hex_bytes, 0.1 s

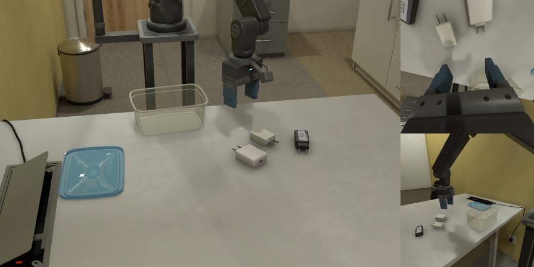R 105 585 1216, -1 100 0, -74 -1 -67, 68. Camera 721, 0 50 87, 100 0 0

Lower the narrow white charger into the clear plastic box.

8A675D8AA7FE7FA79D46D
